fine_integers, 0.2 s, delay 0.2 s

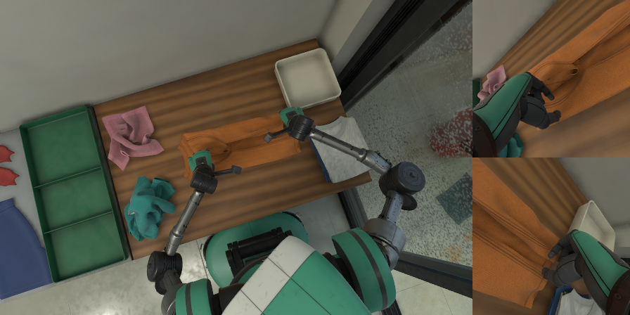R 513 -225 37, -25 -13 -96, 97 -2 -25, 12, tips 15 28 124, 15 66 125, 6 44 74, -10 40 66, -22 39 59. L 465 91 40, -16 -1 -99, -99 3 15, 13, tips 15 -27 124, 15 -66 125, 6 -43 74, -10 -40 66, -21 -39 59. Base. Camera 290 47 1164, 16 -5 -99, -30 -95 0
51336,-22518,3676,-21489,-21375,4126,1206,1527,2768,12405,1510,6581,12522,642,4367,7380,-1008,4032,6597,-2156,3931,5929,46531,9050,3977,21082,-21652,-1586,1267,1514,-2713,12436,1542,-6645,12530,616,-4316,7371,-965,-3988,6586,-2123,-3870,5924,0,0,0

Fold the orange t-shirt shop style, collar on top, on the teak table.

50410,-22492,7218,-20096,-22481,2835,1187,1588,2713,12425,1482,6614,12520,636,4379,7402,-1010,4026,6583,-2126,3939,5912,45167,9242,7413,19178,-23361,-1976,1260,1522,-2739,12460,1491,-6572,12557,605,-4329,7396,-972,-3988,6601,-2099,-3872,5927,-1,-1,-1
